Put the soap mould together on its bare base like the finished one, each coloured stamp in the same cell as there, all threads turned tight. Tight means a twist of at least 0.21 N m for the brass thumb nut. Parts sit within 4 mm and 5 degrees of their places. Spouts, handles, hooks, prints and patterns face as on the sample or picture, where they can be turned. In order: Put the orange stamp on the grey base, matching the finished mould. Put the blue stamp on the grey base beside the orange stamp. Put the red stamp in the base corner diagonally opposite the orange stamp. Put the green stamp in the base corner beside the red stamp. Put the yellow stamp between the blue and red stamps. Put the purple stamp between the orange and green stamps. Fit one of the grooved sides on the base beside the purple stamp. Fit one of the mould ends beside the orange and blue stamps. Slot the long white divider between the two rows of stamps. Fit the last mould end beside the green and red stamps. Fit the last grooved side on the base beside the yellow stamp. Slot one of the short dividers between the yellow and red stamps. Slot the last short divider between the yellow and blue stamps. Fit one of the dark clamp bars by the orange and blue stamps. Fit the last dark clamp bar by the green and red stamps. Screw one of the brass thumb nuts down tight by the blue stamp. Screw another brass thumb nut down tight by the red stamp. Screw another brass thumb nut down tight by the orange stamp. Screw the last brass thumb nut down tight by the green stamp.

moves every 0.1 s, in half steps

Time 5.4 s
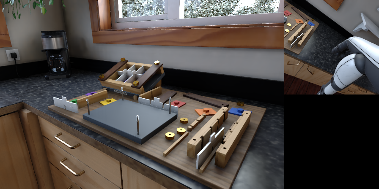C519 R544502276499600500572500570136t521485675i530648677m506649678r482650673l460647646e422450241

hold
B502502500
B508509500
B516518500
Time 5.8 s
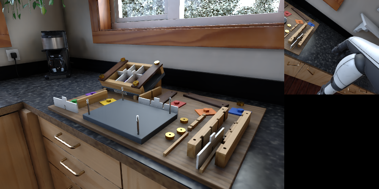C519 R544502278499600501572500570136t521484675i530648677m506649678r482650673l460647646e422450243

R499500506 B523527500
B530534500
B535540500
B539544500
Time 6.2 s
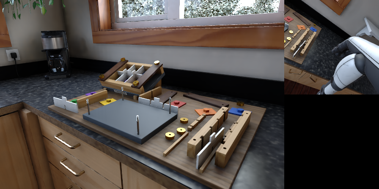C519 R543502299499600501572500570136t521484675i530648677m506649678r482650673l460647646e421450262

B541547499
B544550499
B544550500
B542548500
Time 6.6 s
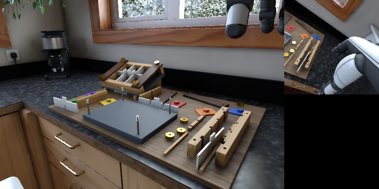C519 R541502328499600500572500570136t521484675i530648677m506649678r482650673l460647646e419450290

B538544500
B534539500
B529533500
B523526500
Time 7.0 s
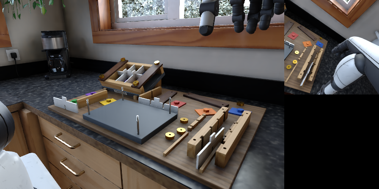C519 R540502349499600500572501570136t521484675i530648677m506649678r482650673l460647646e418450312

B515517500
B507508500
hold
hold
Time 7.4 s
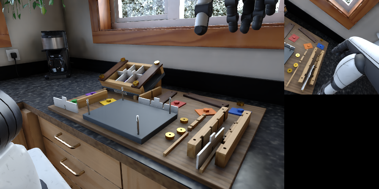C519 R540502353499600500572501570136t521484675i530648677m506649678r482650673l460647646e418450319

R499500498500500500500
Ri498500500m500486500r500495501
Ri495500500m500451489r500467498l502482507
R500498500i493500499m502422457r502419471l506440504
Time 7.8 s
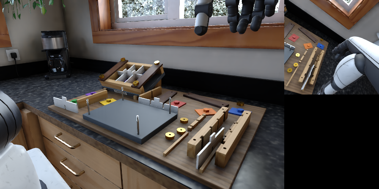C519 R540502353499600500572501570126t521485675i527648677m505615673r482628673l461636651e418450318

Ri494500499m503432436r503416436l510412472
Rm503464446r503447427l508431436
Rr501486451l503469439
Rm500497490r501500481l501497468
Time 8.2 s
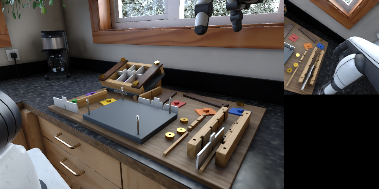C519 R540502353499600500572501570100t521484675i522648676m508562611r485557597l469554591e418450318

Rm500499493r500501495l500501490
R500498500t500503501i499489502r501500498l501501495
R500492500t500508501i500484502r500500499
R500488504500498500500t500511501i500482501
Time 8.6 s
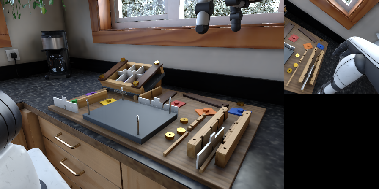C519 R540501353499600500572501570087t522490677i522635678m508561605r486557594l470555585e418450318

R503496512500494500500t500511500i500487500
R508514524500490500500t500512500i500487500
R512534538500486500500t500513500i500486500
R513550548500482500500t500513500i500487498
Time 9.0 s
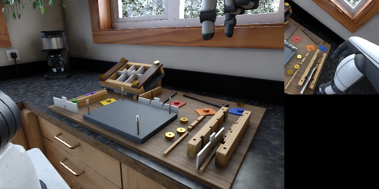C519 R542506360499600499565501576063t522505677i522617678m508561605r486557594l470555585e422450318

R516564560502478499500t500512500i500487490
R519574568502474499500t500512500i501487481
R521580572502472499500t500510498i502489482
R522580573502472499500t500510493i502490489
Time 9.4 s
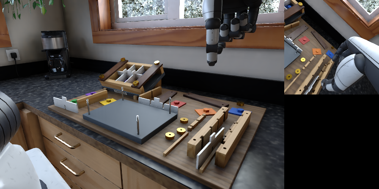C519 R547522375499600499549502587040t522520676i523600658m508561605r486557594l470555585e433449320

R521578572502472499500t500510485i501490497
R519578573504472500500t501511480i501494499
R520580574504472500500t502510485i501494500
R521578572503472498500t502510492i501495499
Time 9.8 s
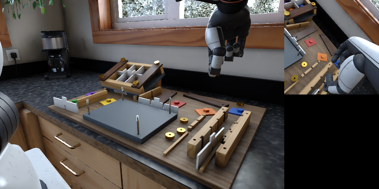C519 R551539390499600499529501596022t523533656i525592657m508561605r486557594l470555585e449452325

R520580574503470498500t501509498i500496500
R521578572503472498500
R521578572502472499500t501505500
R521576572503472498500t500502500
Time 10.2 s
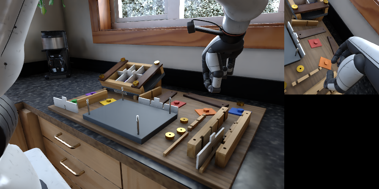C519 R556556406499600499508501600013t524542655i525590657m508561605r486557594l470555585e466459334

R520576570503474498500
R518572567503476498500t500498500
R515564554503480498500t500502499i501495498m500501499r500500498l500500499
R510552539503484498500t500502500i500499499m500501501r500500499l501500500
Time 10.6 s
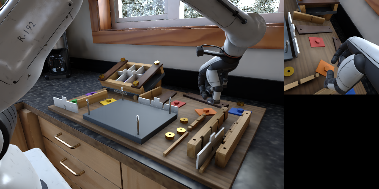C519 R560572419499600499491501600011t524543654i525588656m508561604r486557593l470555584e480470344

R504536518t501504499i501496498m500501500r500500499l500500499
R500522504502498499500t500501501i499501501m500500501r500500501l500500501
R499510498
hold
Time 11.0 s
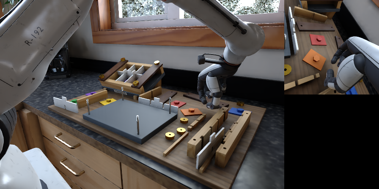C519 R560576421499600500488500599010t524544655i525589657m509562605r486557594l469555585e484474346

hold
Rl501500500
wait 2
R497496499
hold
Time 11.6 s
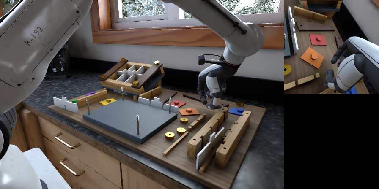C519 R560576421499600500488500599010t524544655i525589657m509561605r486557594l470555585e483473346

hold
hold
R494488499t500497500i500502500
R488482500
R468484501
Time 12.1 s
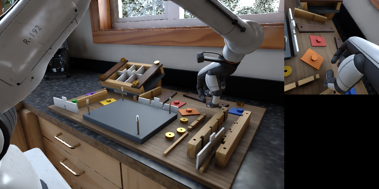C519 R559574421499600500488500599012t524542655i525590657m509562605r486557594l470555585e482472346

R446492500500502500500
R433498502
R436502502500502500500
R456508501
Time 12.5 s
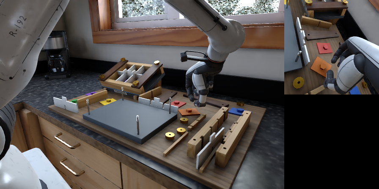C519 R547574422500600500490500599014t524542655i525591657m509562605r486557594l470555585e474465344

R477512498
R492510498
hold
hold
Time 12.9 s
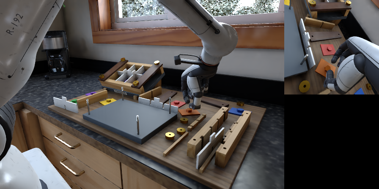C519 R544576422499600500490500599014t524542655i525591657m509562605r486557594l470555585e472465344

hold
R499504498
R497512499
R496518498
R498520497
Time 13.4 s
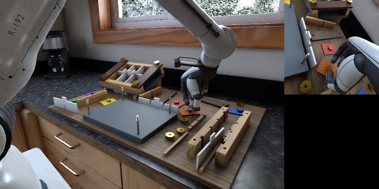C519 R544578422499600500490500599014t524542655i525591657m509562605r486557594l470555585e473465344

R499516498
R500510500
hold
R499500498t500505500i500496500
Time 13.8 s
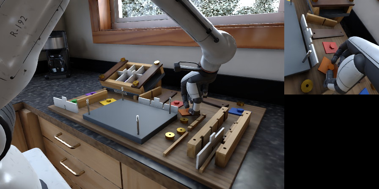C519 R544581422499600500490500599014t524542655i525591657m509562605r486557594l470555585e474466345

Rt500507500i500494500
hold
Ri501494499
Rt500497499i500498499
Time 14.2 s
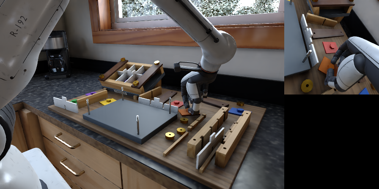C519 R544581422499600500490500599005t524548655i525586657m509561605r486557594l470555585e474466345

Rt500502497i501494497m500501499r500500498l500500498
Rt501509495i502490494m500500496r500500496l501500496
Rt502514494i503486493m500500495r500500496
R499496498i502488494m500500495r500500496l501501496
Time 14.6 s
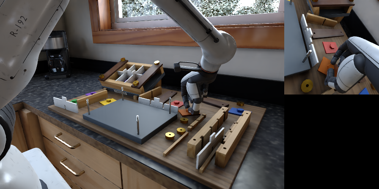C519 R544581422499600500490500599004t524547654i526584656m509562601r486557591l470556582e474466345

R499486498t501514495i502486494m500500495r500500496l501501496
R499472498m500500496r500500496
R499452498i503486493m500500496r500501496l500501497
R496434498500498500500t502515493m500500496r500501496l500501497
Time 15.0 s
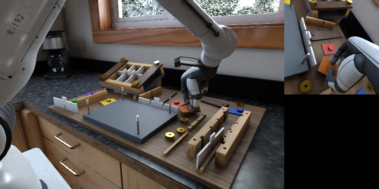C519 R544576422499600500490500599004t524547655i525583657m509562596r486557586l470557577e472465344

R489426493500496500500m500500496r500501496l500501497
R478428488499492503500m500501496r500501496l500501497
R459432479499482503500
R441446469500474500500m500502498r499502498l500501498
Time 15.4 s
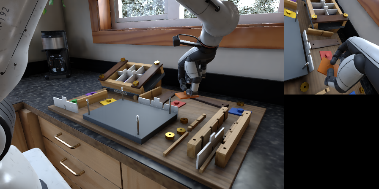C519 R539561420499600500482500598004t525548655i526583657m509563591r486558581l469558574e466460340

R419468456500466500500
R401484446498458501500
R394494443498454504500m500500499r500502499l500501499
R393498444498454504500
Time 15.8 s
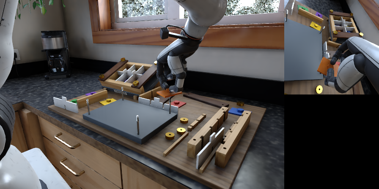C519 R520556410501600501455500589005t525548655i526583657m509564590r486560580l469559572e455454334

R393500444498454504500
R395504445498454504500
R411522452496460505500
R429542462496470505500
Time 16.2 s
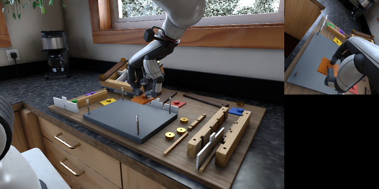C519 R498558399501600501429500571005t525548655i526583657m509564589r486561580l469560572e444451329

R455558476498480504500
R473564486498488504500
R489550493
R496532498
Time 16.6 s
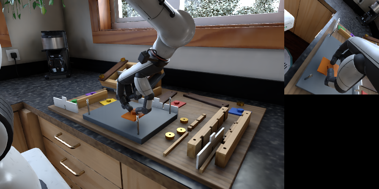C519 R491570395500600500423500563005t525548655i526583657m509564589r486561580l469560572e446452331

R499516498
hold
hold
hold
R499502498500502500500
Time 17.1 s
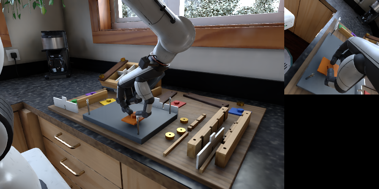C519 R491572395499600500423499563005t525548655i526583657m509564589r486561580l469560572e448452331

R500508500498506501500
R500512500498506501500
R500514500498506501500
R500512500
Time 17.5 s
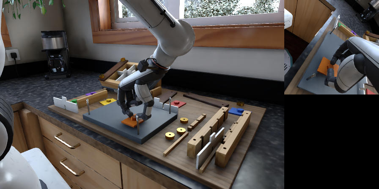C519 R491574396498600498425500566005t525548655i526583657m509564589r486561580l469560572e449452332

R499510498
R499504498
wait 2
Rt501507497i501493497
Rt499500500i500499500
Rt500499500i500501500
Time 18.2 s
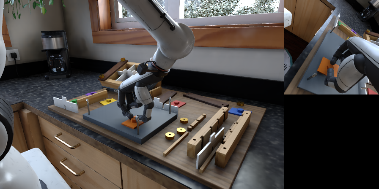C519 R491576396498600498426500567006t524547654i526584657m509564589r486561580l469560572e449453332

Rt500498500i500502500
Rt500497500i500503500
Rt500497500i500503500
Ri499503500m500499503r500499502l500499502
Rt500500501m500499508r500500505l501496504
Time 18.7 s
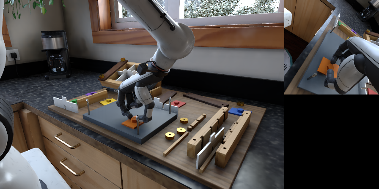C519 R491576396498600498426500567010t524544654i526588657m509563591r486560581l468559573e449453332

Rt500501500m500497510r500498505l501497507
Rt500501500m500499510r500497509l502496506
R499494498m500500508l501499507
R501484497m500501506r500499507l501500505
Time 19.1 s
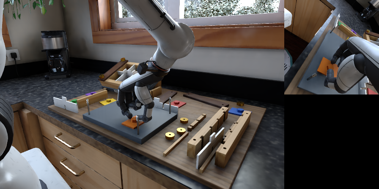C519 R491575396498600498426500567009t524545655i525589657m509561603r486557590l470555581e449453332

R501464497r500500503l500501504
R502444499r500500503
R508432502500504500500
R518430503498508501500
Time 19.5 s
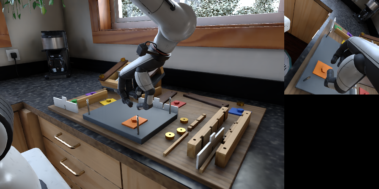C519 R493563396499600499427500568009t524545655i525589657m509562605r486557594l470556584e444451329

R536440506498516501500t500497500i499503499
R560454513500526500500
R580478519500536500500
R600502520500544500500
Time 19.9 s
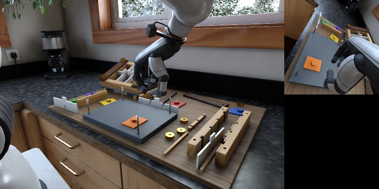C519 R507555399498600498443500582013t524542655i524591656m509562605r486557594l470556584e446452329

R609516524502548499500
R612520525501548497500
R611520523502550496500
R614520524502550496500
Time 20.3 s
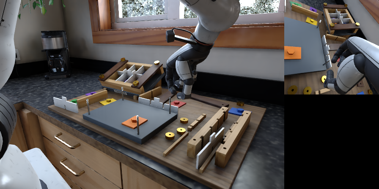C519 R531560404496600499476500597014t524542655i524592656m509562605r486557594l470556584e458455333

R612520525501550494500
R610520526501550494500
R612520525501550494500
R611518523503550493500
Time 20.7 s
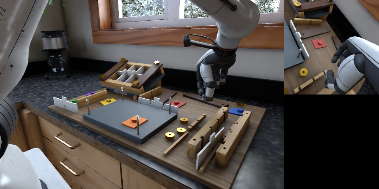C519 R555564409496600499513502599014t524542655i524592656m509562605r486557594l470556584e469461337

R609518524503550493500
R610518526501550494500
R610520526500550493500
R603520526500546493500
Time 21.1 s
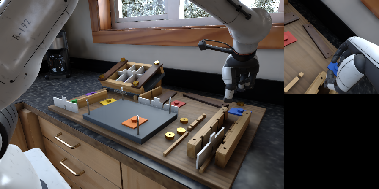C519 R579569414497600500547502588014t524542655i524592656m509562605r486557594l470556584e479469342

R586520522501540494500
R567524517501530494500
R542526511501520494500
R519526505501510494500
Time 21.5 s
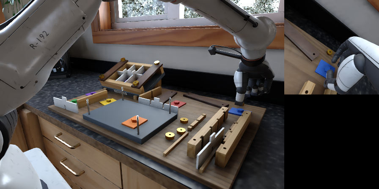C519 R591574418497600500564502577014t524542655i524592656m509562605r486557594l470556584e487476346

R503520501
hold
R497502499
hold
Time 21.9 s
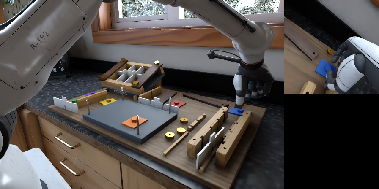C519 R592576418499600501564500577014t524542655i524592656m509562605r486557594l470556584e487477346

hold
R500504500
R500512500
R499518498
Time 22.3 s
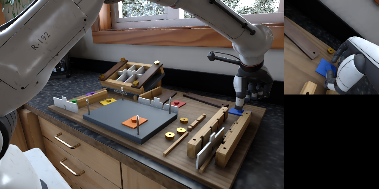C519 R592578418499600501564500577014t524542655i524592656m509562605r486557594l470556584e487477347

R497520499
R499516498
R499512498
R499504498
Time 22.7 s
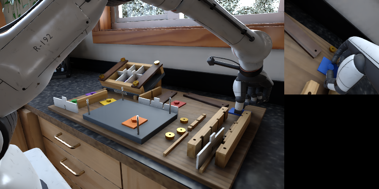C519 R592582418499600501564500577014t524542655i524592656m509562605r486557594l470556584e488478347

R497500499t500505500i500498500
Rt500507500i501495500
Rt500506500
Ri501495500
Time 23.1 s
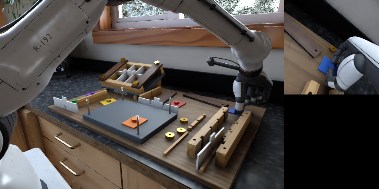C519 R592582418499600501564500577005t524548655i525588656m509562605r486557594l470556584e488478347

Ri500495500
Rt500497500i499500500
Rt500502498i500496498m500500498r500500498l501500499
Rt501509495i502491495m500500495r500500496l501500496
Rt502515493i503485493
